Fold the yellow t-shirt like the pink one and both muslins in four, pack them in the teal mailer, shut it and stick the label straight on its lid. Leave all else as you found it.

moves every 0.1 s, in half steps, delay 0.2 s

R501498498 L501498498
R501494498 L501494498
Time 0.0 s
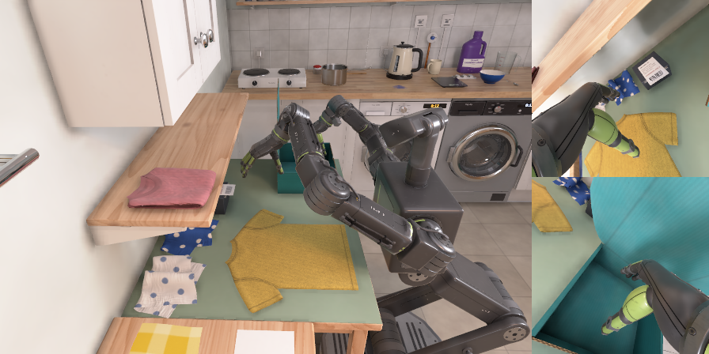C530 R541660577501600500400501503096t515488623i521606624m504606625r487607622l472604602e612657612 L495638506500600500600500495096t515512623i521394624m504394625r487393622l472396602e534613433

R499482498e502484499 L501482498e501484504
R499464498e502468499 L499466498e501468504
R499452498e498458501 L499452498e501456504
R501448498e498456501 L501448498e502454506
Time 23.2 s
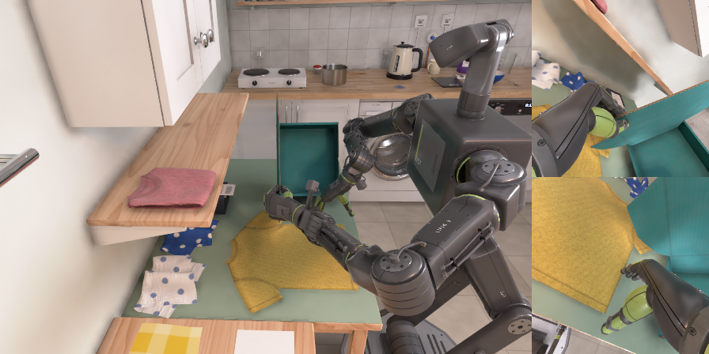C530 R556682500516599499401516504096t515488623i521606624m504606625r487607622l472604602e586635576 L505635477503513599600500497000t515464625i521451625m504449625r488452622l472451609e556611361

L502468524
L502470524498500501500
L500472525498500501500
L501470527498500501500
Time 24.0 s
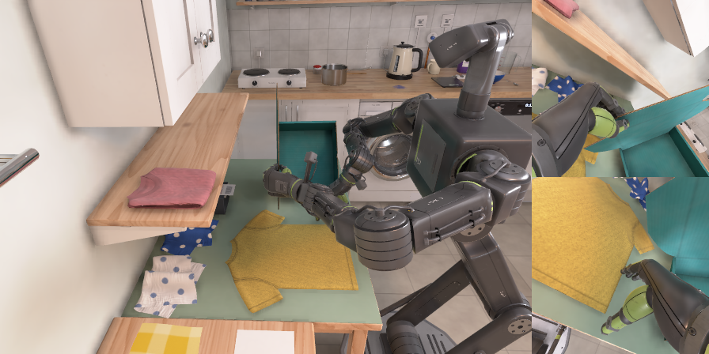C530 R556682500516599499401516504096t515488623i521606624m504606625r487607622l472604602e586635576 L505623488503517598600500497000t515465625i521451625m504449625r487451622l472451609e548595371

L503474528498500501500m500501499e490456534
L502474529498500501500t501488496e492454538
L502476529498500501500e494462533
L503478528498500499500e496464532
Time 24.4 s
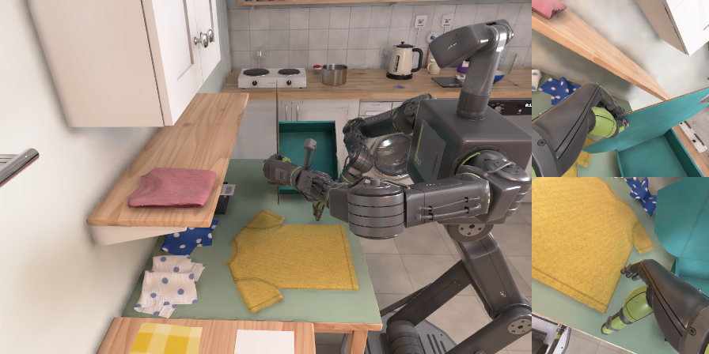C530 R556682500516599499401516504096t515488623i521606624m504606625r487607622l472604602e586635576 L505618494503519598600500496000t515464625i521451625m504449625r487451622l472451609e546584378

L503478528498500499500e498458540
L502476531498500501500e499456544
L500482523498500501500
L501490510
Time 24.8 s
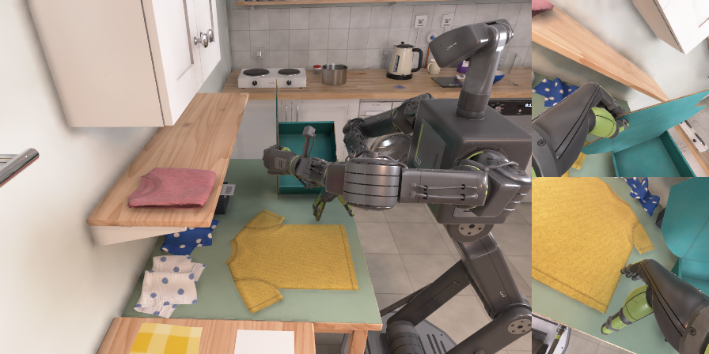C530 R556682500516599499401516504096t515488623i521606624m504606625r487607622l472604602e586635576 L505613500504521598600500496000t515464625i521451625m504449625r487451622l472451609e545575386

hold
L503498497
hold
hold
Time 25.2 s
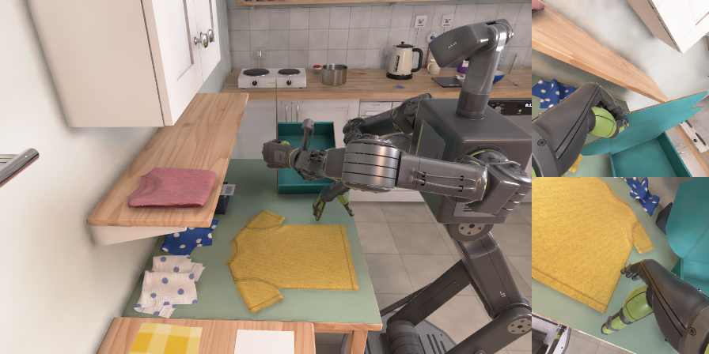C530 R556682500516599499401516504096t515488623i521606624m504606625r487607622l472604602e586635576 L505611504504522597600500496000t515464625i521450625m504449625r487451622l472451609e545571390

L503492512502500501500
L504484522504500501500
L503482528506500500500r501503498
L503484528507500502500
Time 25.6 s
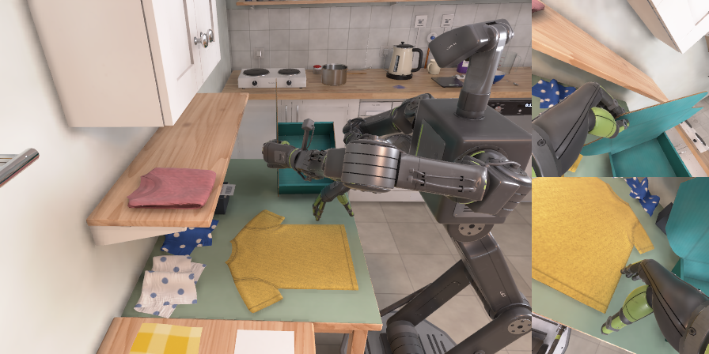C530 R556682500516599499401516504096t515488623i521606624m504606625r487607622l472604602e586635576 L505611504504522598600501496000t515464625i521450625m504449625r487451623l472451609e545571391

L503486526507500502500
L503486526506500500500r500501499
L502486529506500500500
L502486529507500502500
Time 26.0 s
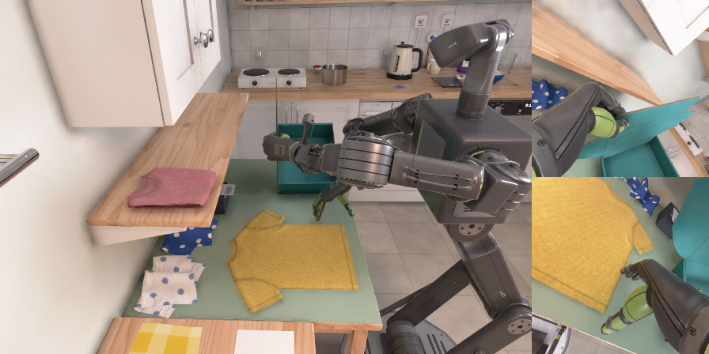C530 R556682500516599499401516504096t515488623i521606624m504606625r487607622l472604602e586635576 L505607511504518598600502496000t516464625i521450625m504449625r488451622l472451609e544572396

L503488528507500502500
L502488529506500500500
L502488531506500500500e496508530
L502490529507500502500e496508532
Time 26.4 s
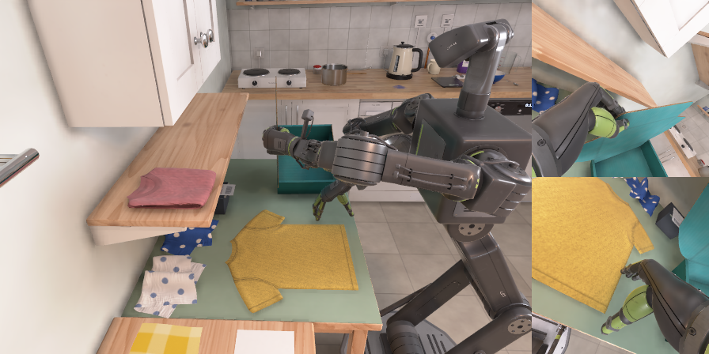C530 R556682500516599499401516504096t515488623i521606624m504606625r487607622l472604602e586635576 L505604517504513599600503496000t516463625i521450625m504449625r487451621l472451609e543574401

L503490528507500502500e496512530
L503490528506500500500
L502492529506500500500
L504492530506500500500t499489496m500500501r501500500
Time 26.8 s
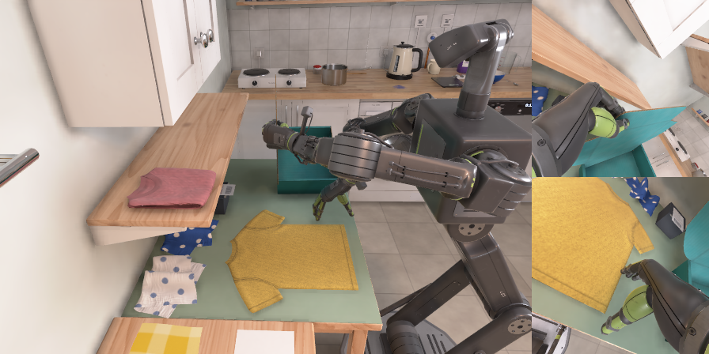C530 R556682500516599499401516504096t515488623i521606624m504606625r487607622l472604602e586635576 L505602524504509600600504496000t516463624i521450626m504449625r487451621l472451609e542575407

L504492530504500501500
L502492531504500501500
L502494529m500501499
L502494529502500501500
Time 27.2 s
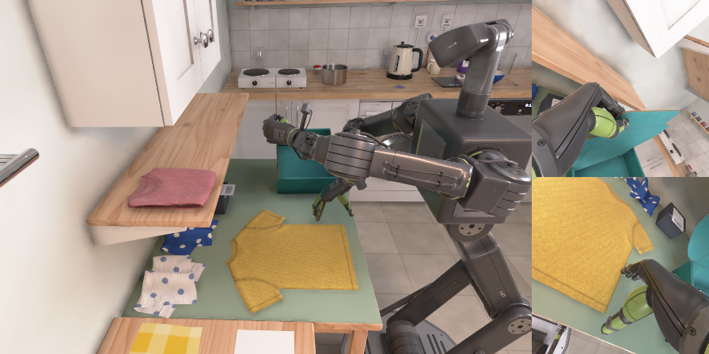C530 R556682500516599499401516504096t515488623i521606624m504606625r487607622l472604602e586635576 L506600531504505600600505496000t516463624i521449626m504449626r488450621l472451609e541577413

L504494530502500501500e499522527
L502496531502500501500e501518527
L502496529e505504532
L502496529502500499500e507498533
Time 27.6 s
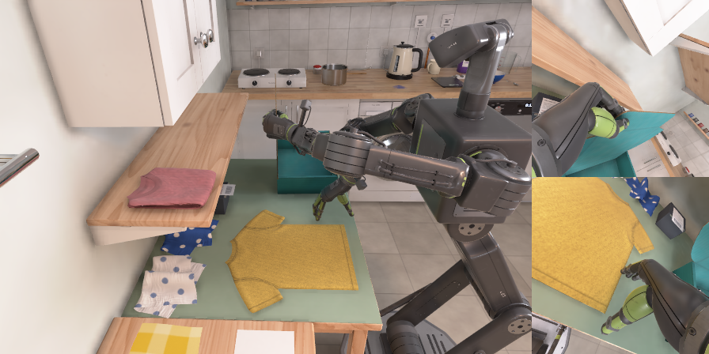C530 R556682500516599499401516504096t515488623i521606624m504606625r487607622l472604602e586635576 L506599538504502600600505496000t516463624i521449626m504449625r488450621l472451609e541580419

L502496531e508500537
L502498531502500501500t498490497i500504499r499500500e509504539
L504498530
L503498528502500499500
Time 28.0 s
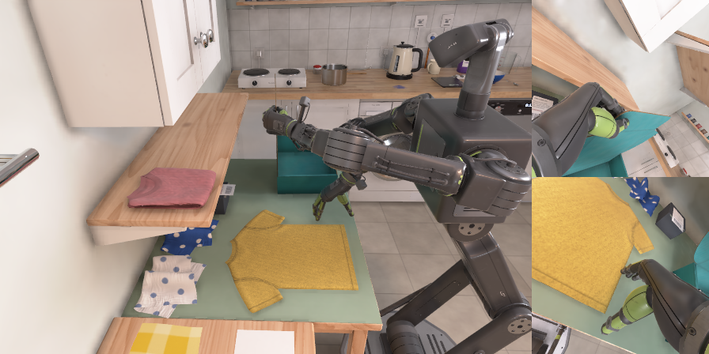C530 R556682500516599499401516504096t515488623i521606624m504606625r487607622l472604602e586635576 L506598545504501600600505496000t516463624i521449626m504449625r488450621l472451609e543580426

L502500529
L502500529502498499500
L504502530e506530531
L502502531502500499500e505538528
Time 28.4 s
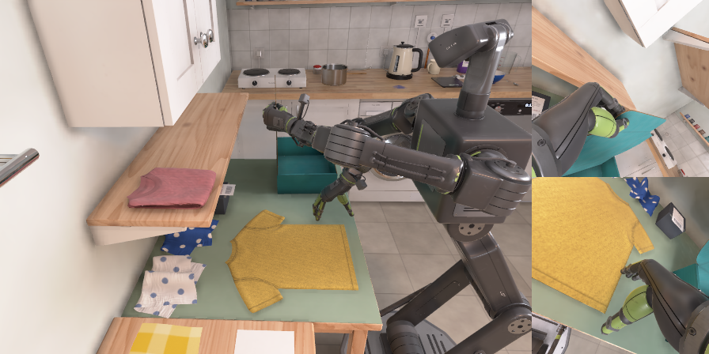C530 R556682500516599499401516504096t515488623i521606624m504606625r487607622l472604602e586636576 L506598552504499600600505496000t516462624i521448626m504448625r487450622l472451609e544582433

L502502529e505542528
L502504529502500501500e508544531
L502504529e512542530
L503504526502500499500e513536532
